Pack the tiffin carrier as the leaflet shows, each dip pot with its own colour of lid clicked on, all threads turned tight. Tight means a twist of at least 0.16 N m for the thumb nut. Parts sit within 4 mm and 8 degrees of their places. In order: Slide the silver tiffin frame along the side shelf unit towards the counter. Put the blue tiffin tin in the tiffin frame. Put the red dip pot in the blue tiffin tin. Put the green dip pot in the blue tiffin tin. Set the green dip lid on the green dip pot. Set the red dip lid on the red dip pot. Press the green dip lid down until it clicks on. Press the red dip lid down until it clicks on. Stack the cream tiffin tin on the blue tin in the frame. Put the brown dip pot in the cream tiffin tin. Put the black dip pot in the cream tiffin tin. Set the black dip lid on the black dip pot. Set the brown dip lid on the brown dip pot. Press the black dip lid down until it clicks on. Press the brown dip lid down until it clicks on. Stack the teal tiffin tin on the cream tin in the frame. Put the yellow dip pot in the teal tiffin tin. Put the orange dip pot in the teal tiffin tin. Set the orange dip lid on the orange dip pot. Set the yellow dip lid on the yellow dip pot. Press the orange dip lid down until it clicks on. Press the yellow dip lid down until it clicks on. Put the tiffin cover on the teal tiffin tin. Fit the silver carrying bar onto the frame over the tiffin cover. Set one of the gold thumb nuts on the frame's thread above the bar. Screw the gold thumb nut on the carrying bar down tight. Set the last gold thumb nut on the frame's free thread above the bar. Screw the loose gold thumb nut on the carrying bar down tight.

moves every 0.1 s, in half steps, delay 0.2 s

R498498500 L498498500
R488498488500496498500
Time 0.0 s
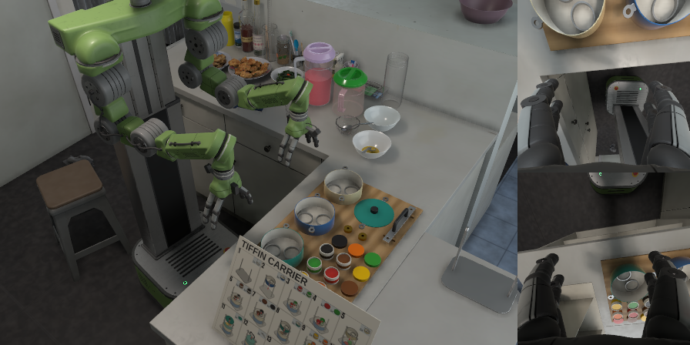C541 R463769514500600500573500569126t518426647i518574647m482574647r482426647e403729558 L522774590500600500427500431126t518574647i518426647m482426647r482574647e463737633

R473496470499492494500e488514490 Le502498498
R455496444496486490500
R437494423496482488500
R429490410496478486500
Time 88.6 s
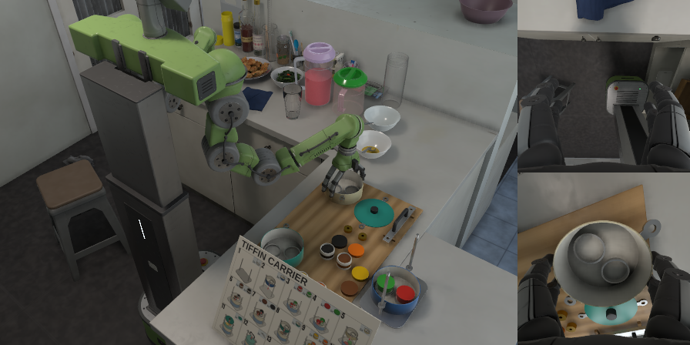C541 R561799573500600500583500555126t519423644i518570647m482570647r482427645e491759552 L438774691500600500577500436126t518574647i518426647m482426647r482574647e402737628

R523434444500508500500r500544506
R537428417500510500500i500461503m500461503r500543506
R545428402500512500500i500460503
R546432397498514500500
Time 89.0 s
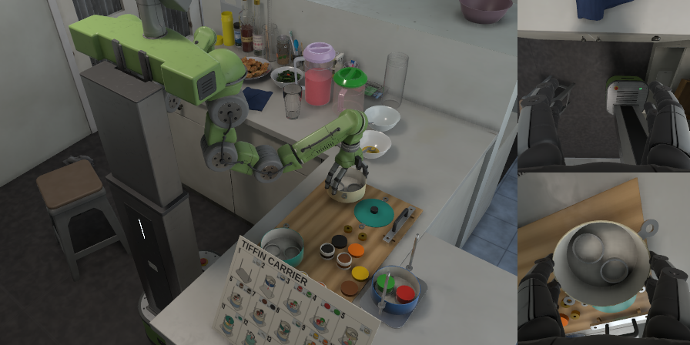C541 R565789565500600500585500552124t519427646i518567647m482567647r482428646e495751550 L438774691500600500577500436126t518574647i518426647m482426647r482574647e402737628

R546434395498514500500
R546434395500514500500
R544432398500514498500
R542432398498514498500
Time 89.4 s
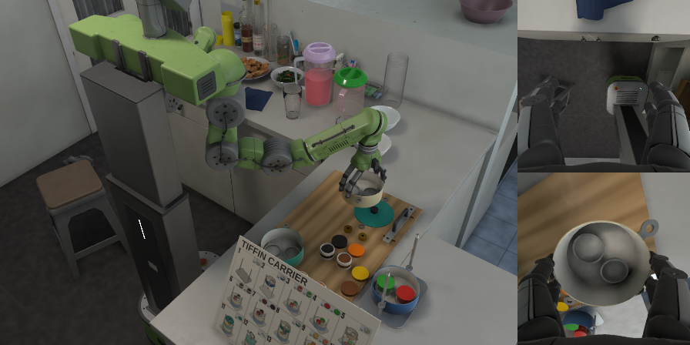C541 R574778547500600500589500545124t519427646i518567647m482567647r482428646e502742545 L438774691500600500577500436126t518574647i518426647m482426647r482574647e402737628

R540430396498514498500
R538426397498514498500
R536424397500514498500
R532426398500514498500
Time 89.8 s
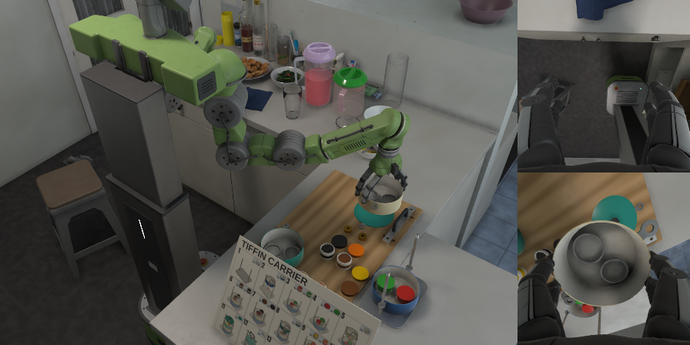C541 R583764526500600500593500536124t519427646i518567647m482567647r482428646e512729537 L438774691500600500577500436126t518574647i518426647m482426647r482574647e402737628

R528432394500514498500
R521440389498514498500
R500456385498514498500
R477474380498514498500
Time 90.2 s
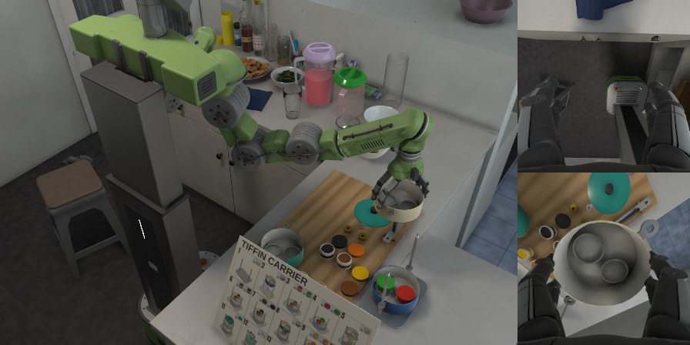C541 R591749501499600501597500525124t519427646i518567647m482567647r482428646e524712523 L438774691500600500577500436126t518574647i518426647m482426647r482574647e402737628

R460486379498514498500
R457492381498514498500
R464514402500512498500
R476538427500510498500
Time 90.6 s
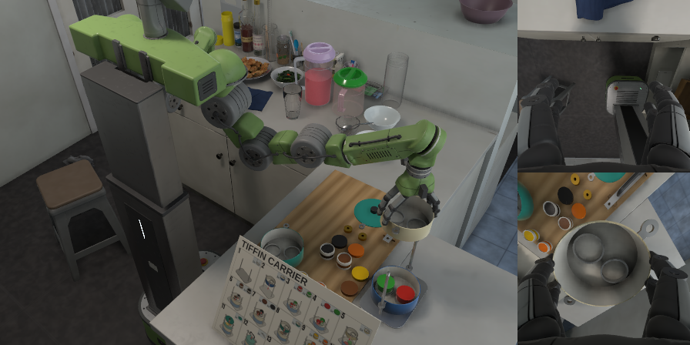C541 R588744480499600500599500516124t519427646i518567647m482567647r482428646e525709513 L438774691500600500577500436126t518574647i518426647m482426647r482574647e402737628

R493560457
R505570479498504500500
R507560495
R502536502
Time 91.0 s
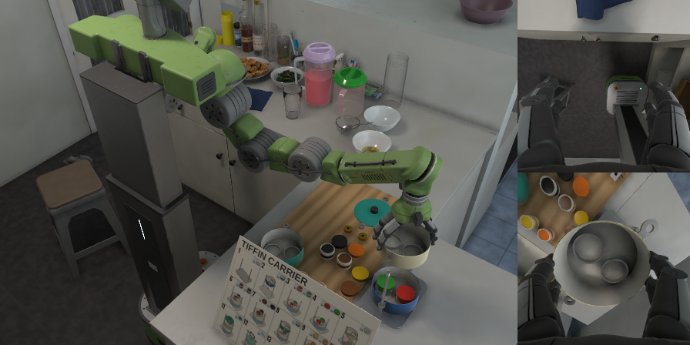C541 R584753463500600501600500510124t519427646i518567647m482567647r482428646e524717504 L438774691500600500577500436126t518574647i518426647m482426647r482574647e402737628

R498514502
hold
Re487454510
Re487452510
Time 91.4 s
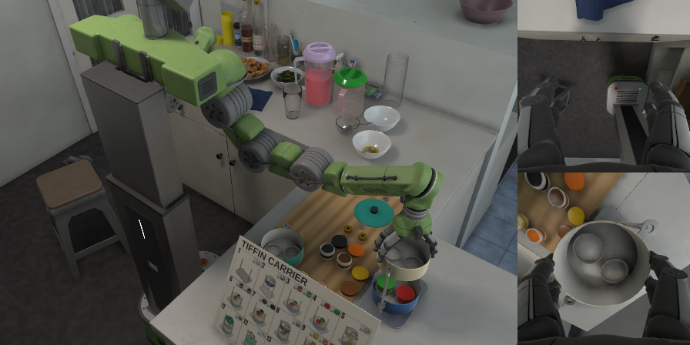C541 R585760462500600500600500509124t519427646i518567647m482567647r482428646e524721504 L438774691500600500577500436126t518574647i518426647m482426647r482574647e402737628

hold
Re487452510
R496496503
hold
Rt499518505m501460503e487454510
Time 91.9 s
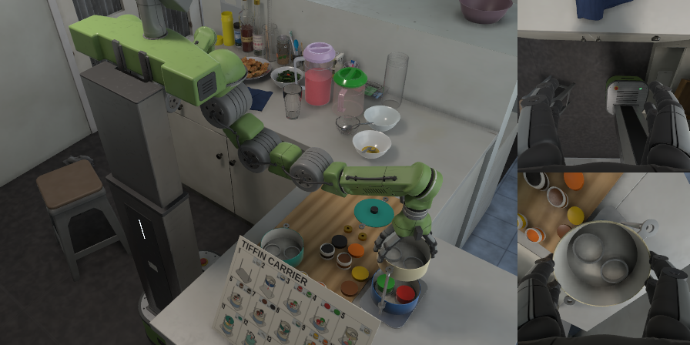C541 R585760463500600500600500509124t519427646i518567647m482567647r482428646e524721504 L438774691500600500577500436126t518574647i518426647m482426647r482574647e402737628

Re487454508
Re487454508
Re487454508
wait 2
R496498499502500498500
R496502499
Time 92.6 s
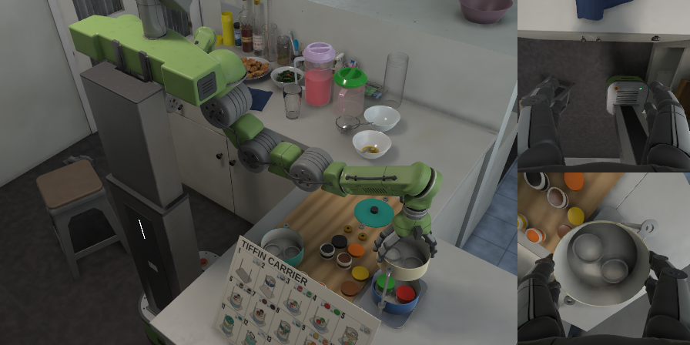C541 R585760463500600500600500509124t519427646i518567647m482567647r482428646e524721504 L438774691500600500577500436126t518574647i518426647m482426647r482574647e402737628

R496506499
R498506500e500500500
R498508500e498500502
R496506501e500502500
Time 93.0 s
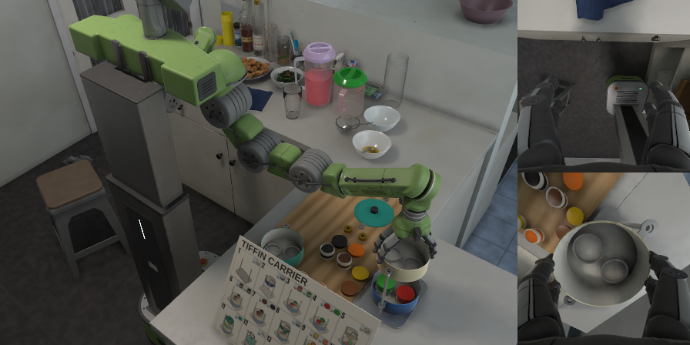C541 R585762463501600501600499509124t519427646i518567647m482567647r482428646e524722504 L438774691500600500577500436126t518574647i518426647m482426647r482574647e402737628

R496504501e500504500
hold
hold
hold
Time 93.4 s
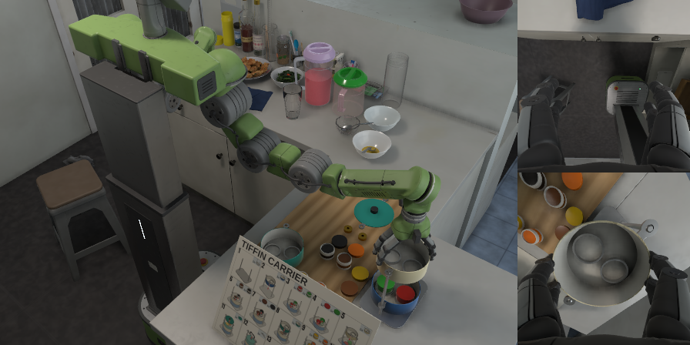C541 R585763463501600501600499509124t519427646i518567648m482567648r482427646e524722504 L438774691500600500577500436126t518574647i518426647m482426647r482574647e402737628

hold
hold
R496496499
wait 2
R496496501
hold
R496498501
R496502501
R496506501
R496506501
R496506501
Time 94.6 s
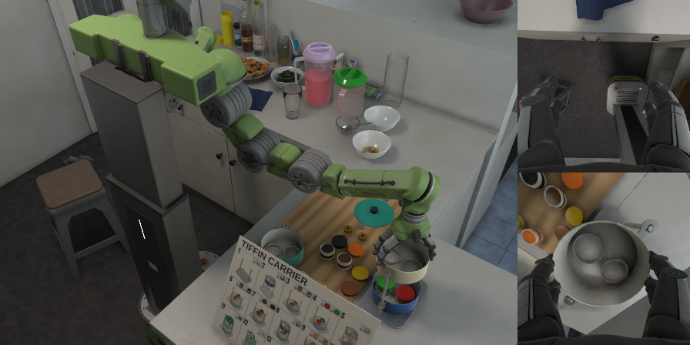C541 R585763463501600501600499509124t519427646i518567648m482567648r482427646e523723504 L438774691500600500577500436126t518574647i518426647m482426647r482574647e402737628

R496506501
R498508498
hold
R496502501
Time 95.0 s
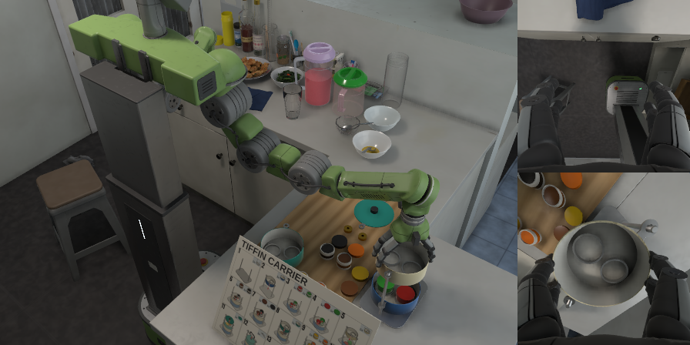C541 R585765463501600501600499509124t519427646i518567648m482567648r482427646e523724505 L438774691500600500577500436126t518574647i518426647m482426647r482574647e402737628

hold
hold
R496518501
R496540501
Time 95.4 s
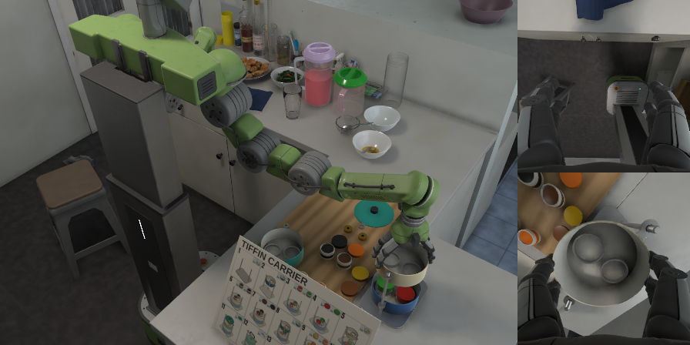C541 R585766463501600501600499509124t519427646i518567648m482567648r482427646e523725505 L438774691500600500577500436126t518574647i518426647m482426647r482574647e402737628

R496560501
R498566500
R496564501
R496554501500500498500
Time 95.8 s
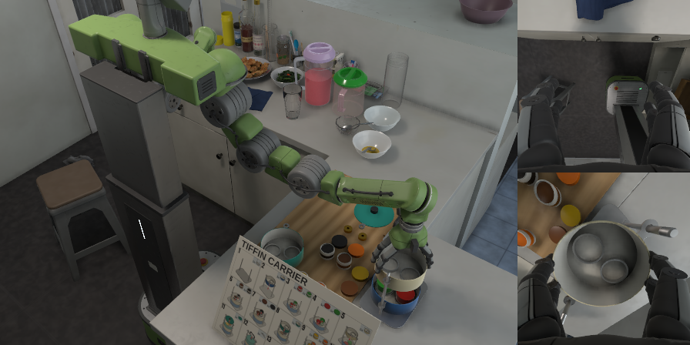C541 R585776463500600501600500509124t518427646i518567648m482567648r482427646e522731505 L438774691500600500577500436126t518574647i518426647m482426647r482574647e402737628

R496538501
R498522500
R498508498
hold
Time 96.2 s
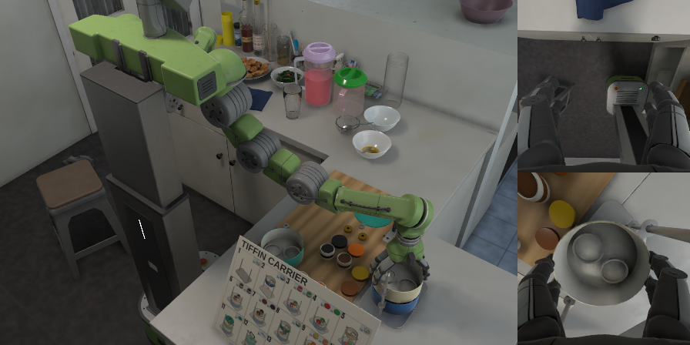C541 R585786463501600501600499509124t518427646i518567648m482567648r482427646e522735506 L438774691500600500577500436126t518574647i518426647m482426647r482574647e402737628

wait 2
R496498501t500509503i500480504m500480504r500522506
R496498501500498500500t500501500i500500501m500500501r500500501
Rt500499500i500501500m500501500r500499500
R496498501500500500500t500498500i500501500m500501500r500499500
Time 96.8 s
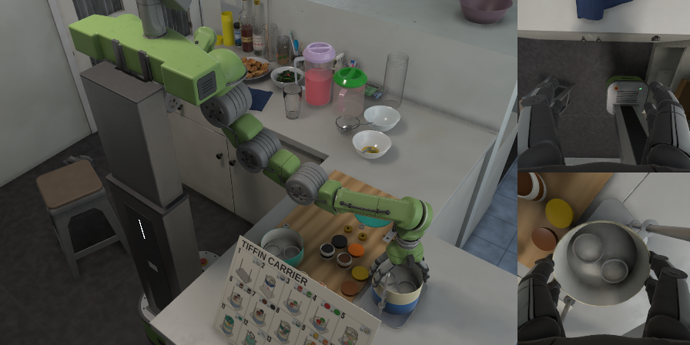C541 R585787463501600501600499509126t519426646i518568647m482568647r482426646e521736506 L438774691500600500577500436126t518574647i518426647m482426647r482574647e402737628

Rt500498500i500501500m500501500r500499500
R498494500t500498500i500501501m500501501r500499500
R498478500t500493496i500510496m500510496r500493496
R498462500t500492495i500512494m500512494r500491494
R496460501t500495497r500493496
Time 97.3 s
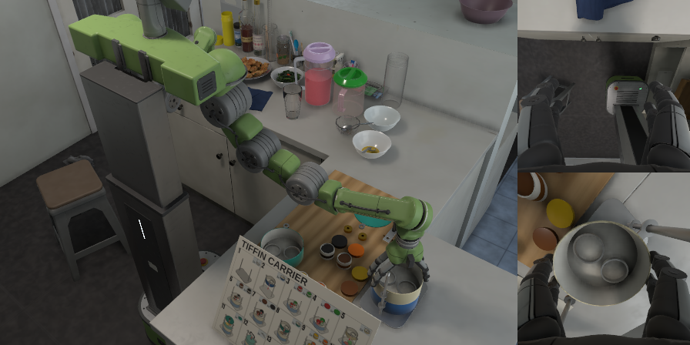C541 R585787463501600501600499509126t519423645i518571647m482571647r482423645e521736506 L438774691500600500577500436126t518574647i518426647m482426647r482574647e402737628

R496470501r500498499
R498482498
hold
hold
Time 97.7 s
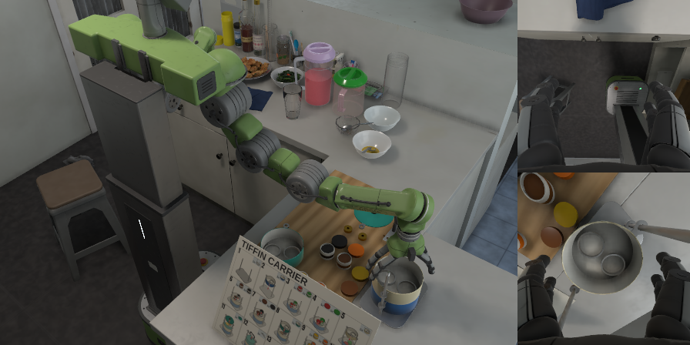C541 R585780463501600501600499509126t519417641i518582642m482582642r482416641e522733505 L438774691500600500577500436126t518574647i518426647m482426647r482574647e402737628

hold
R468488505500506500500t500507504i500498502m500498502r500504502
R439478512500508500500t500512505i500492505m500492505r500509505
R412474530500492500500t500514504i500488505m500488505r500513504
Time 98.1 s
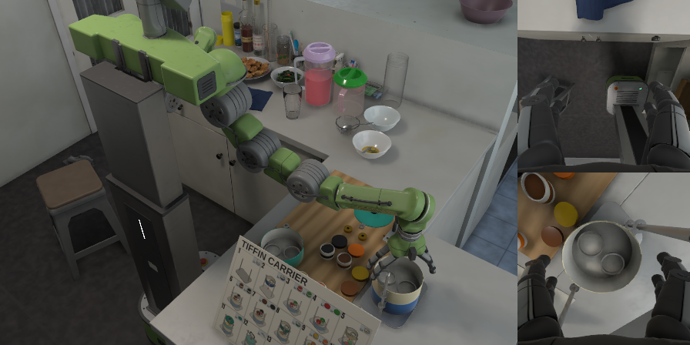C541 R583779463501600501600499508126t519418642i518583641m482583641r482418642e521733506 L438774691500600500577500436126t518574647i518426647m482426647r482574647e402737628

R399476551500468500500i500486504m500486504r500511503
R400494573500438502500t500503501i500488502m500488502r500510502
R412514585501418504500i500489500m500489500r500511500
R425546587501414504500t500501500i500488500m500488500r500513500
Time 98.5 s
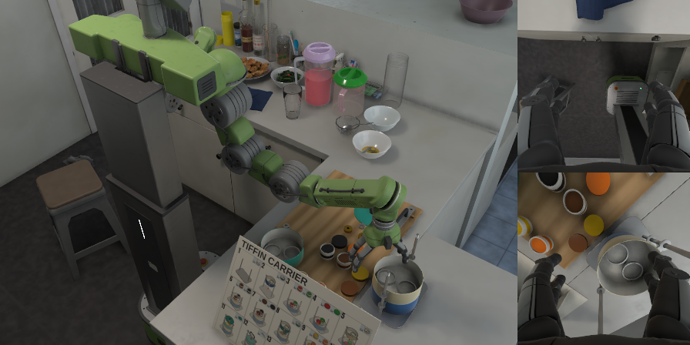C541 R565775472502600500596498528121t519431646i518568647m482568647r482431646e505740515 L438774691500600500577500436126t518574647i518426647m482426647r482574647e402737628

R436570581501420504500t500504500i500489500m500489500r500512500
R446580567501434504500t500509500i500488500m500488500r500512500
R458570555501448504500t500511500i500488500m500488500r500513500
R471550537500466502500t500511500i500488500m500488500r500512500
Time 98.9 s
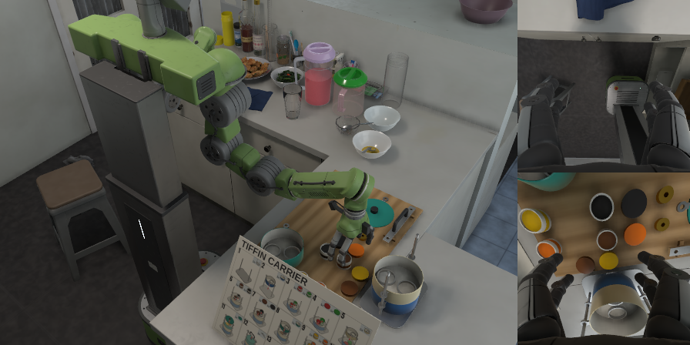C541 R552785487501600499570500571107t519434647i518556647m482556647r482444646e493746526 L438774691500600500577500436126t518574647i518426647m482426647r482574647e402737628

R483530521502480500500t500509499i500488500m500488500r500512500
R491512508502490500500t500509500i500488500m500488500r500512500
Rt500509500i500495500m500490500r500505500
Rt500510500i500495500m500495500r500505500
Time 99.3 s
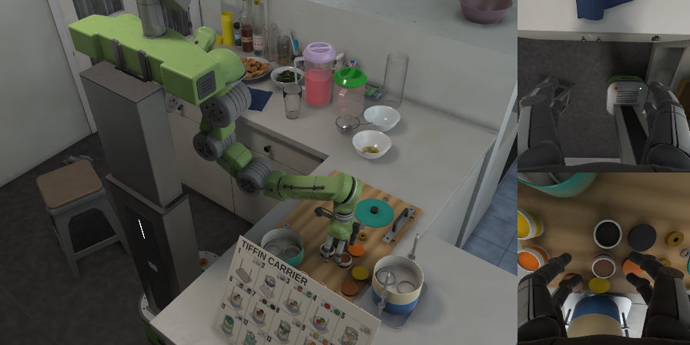C541 R547795494501600500553500585076t519448647i518540647m482540647r482460647e484752533 L438774691500600500577500436126t518574647i518426647m482426647r482574647e402737628

R498500500t500510500i500496500m500497500r500503500
Rt500510500
Rt500502500i500496500m500495500r500504500
Rt500508499i500485497m500485497r500515497
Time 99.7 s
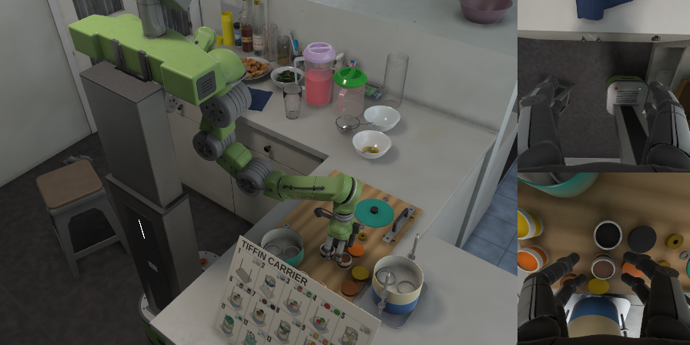C541 R548795494500600500552500585059t519461647i518535647m482535647r482465647e484752533 L438774691500600500577500436126t518574647i518426647m482426647r482574647e402737628

R498504498t500503500i500499500m500500499r500501500
R496522499t500504500i500503500m500504500r500497500
R496538499
R498540498m500504501
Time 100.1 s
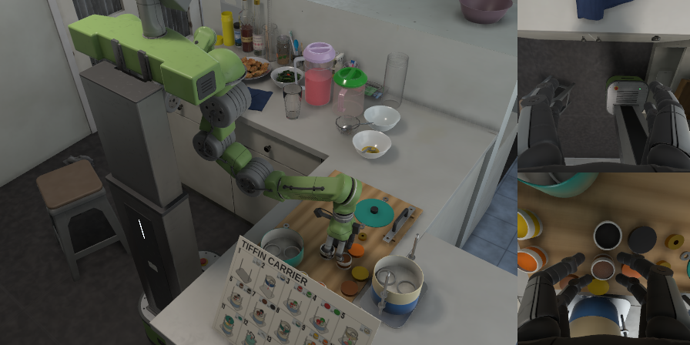C541 R547796494500600500552500585049t519466647i518530646m482530646r482470646e484753533 L438774691500600500577500436126t518574647i518426647m482426647r482574647e402737628

R498528498
R498514500
hold
hold
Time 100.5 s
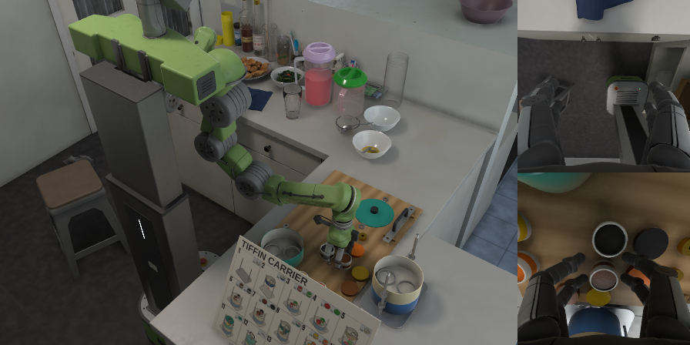C541 R547803494500600500552500585052t519466647i518534646m482534647r482466646e483756534 L438774691500600500577500436126t518574647i518426647m482426647r482574647e402737628

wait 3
R498500498
hold
R500500498
hold
hold
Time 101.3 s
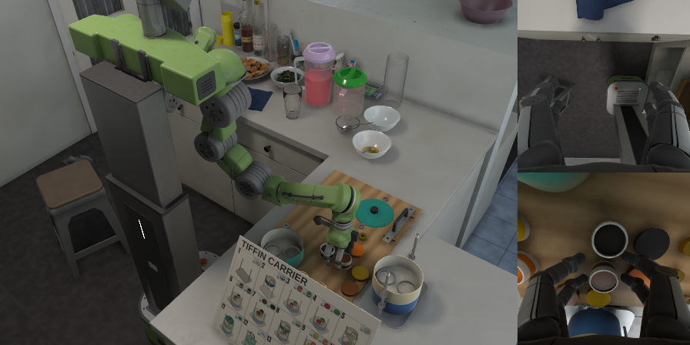C541 R547803494500600500552500585052t519466647i518534646m482534647r482466646e483757534 L438774691500600500577500436126t518574647i518426647m482426647r482574647e402737628

Rm500497500r500503500
Rm500497501r500503501
hold
Rm500497501r500503501
Rm500497501r500503501
Rm500496500r500503501
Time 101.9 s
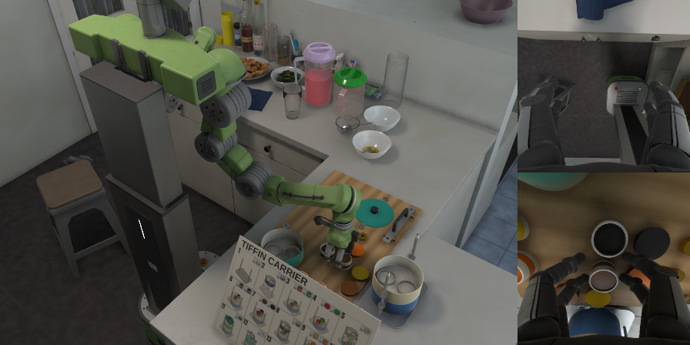C541 R548803494500600500552500585052t519466647i518534646m482532647r482469647e483757534 L438774691500600500577500436126t518574647i518426647m482426647r482574647e402737628

Rm500496500r500503501
Rm500495500r500503501
Rr500504500
Rr500505500
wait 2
R498488500
R498478500
R498466498
